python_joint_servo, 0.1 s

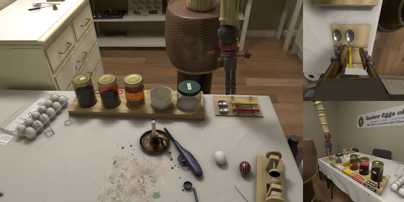R joints 4 8 71 89 45 11 57, 441 5 103, 8 13 -99, -96 27 -5, 35. Torso joints 358. Camera 1325 -535 837, -77 14 -63, 22 97 -6
arm.servo_j([0.077, 0.141, 1.231, 1.559, 0.781, 0.189, 0.998])
arm.gripper.move(0.035)
torso.move(0.358)

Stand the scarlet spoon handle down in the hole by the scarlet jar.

arm.servo_j([0.071, 0.206, 1.238, 1.405, 0.863, 0.321, 0.980])
